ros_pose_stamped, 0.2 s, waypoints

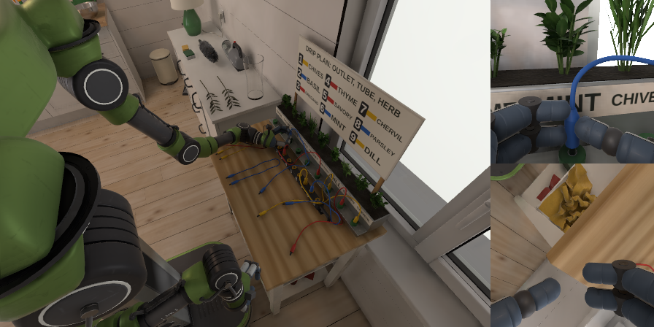R 271 -210 841, 44 22 -87, 52 73 45, 18, tips 0 -18 129, 12 17 130, -12 17 131. L 692 304 828, 98 -18 -2, -18 -98 -9, 3, tips 0 10 126, 12 -10 130, -12 -10 130. Base. Camera 243 -390 1608, 18 62 -77, 92 -38 -9
right_pose: {position: {x: 0.2713, y: -0.2103, z: 0.8411}, orientation: {x: 0.320, y: 0.912, z: 0.181, w: 0.178}}
right_gripper: {position: 0.0180}
right_thumb: {thumb_x: 0.0000, thumb_y: -0.0182, thumb_z: 0.1295}
right_index: {index_x: 0.0115, index_y: 0.0168, index_z: 0.1303}
right_middle: {middle_x: -0.0115, middle_y: 0.0170, middle_z: 0.1305}
left_pose: {position: {x: 0.6917, y: 0.3042, z: 0.8275}, orientation: {x: 0.708, y: -0.098, z: 0.699, w: 0.031}}
left_gripper: {position: 0.0035}
left_thumb: {thumb_x: 0.0000, thumb_y: 0.0105, thumb_z: 0.1258}
left_index: {index_x: 0.0115, index_y: -0.0101, index_z: 0.1298}
left_middle: {middle_x: -0.0115, middle_y: -0.0102, middle_z: 0.1297}
base: {forward: 0.0000, left: 0.0000, turn_left: 0.000}

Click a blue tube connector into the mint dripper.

right_pose: {position: {x: 0.2711, y: -0.2104, z: 0.8411}, orientation: {x: 0.320, y: 0.912, z: 0.181, w: 0.179}}
right_thumb: {thumb_x: 0.0000, thumb_y: -0.0177, thumb_z: 0.1292}
right_index: {index_x: 0.0115, index_y: 0.0166, index_z: 0.1303}
right_middle: {middle_x: -0.0115, middle_y: 0.0164, middle_z: 0.1305}
left_pose: {position: {x: 0.6910, y: 0.3046, z: 0.8224}, orientation: {x: 0.708, y: -0.098, z: 0.698, w: 0.030}}
left_gripper: {position: 0.0000}
left_thumb: {thumb_x: 0.0000, thumb_y: -0.0029, thumb_z: 0.1172}
left_index: {index_x: 0.0115, index_y: 0.0020, index_z: 0.1220}
left_middle: {middle_x: -0.0115, middle_y: 0.0021, middle_z: 0.1218}
base: {forward: 0.0000, left: 0.0002, turn_left: 0.000}
